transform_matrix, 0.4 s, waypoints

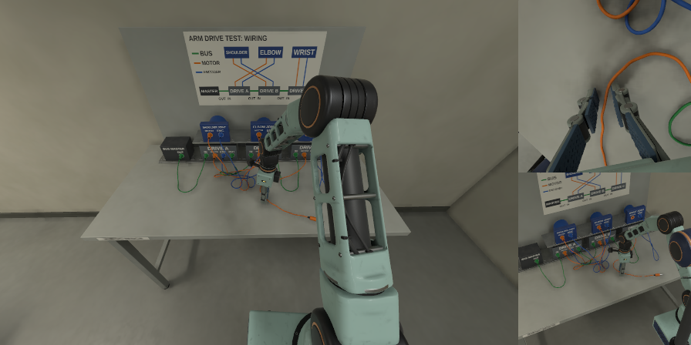R 540 137 23, 2 5 -100, 96 -26 1, 22. Base. Camera 3 139 664, 74 3 -67, 4 -100 0
matrix: 0.264 0.964 0.020 0.540 0.963 -0.265 0.046 0.137 0.050 0.007 -0.999 0.023; gripper: 0.022
base: 0.000 0.000 0.000

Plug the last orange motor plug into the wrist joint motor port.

matrix: 0.263 0.965 0.019 0.541 0.963 -0.264 0.049 0.137 0.052 0.006 -0.999 0.039; gripper: 0.024
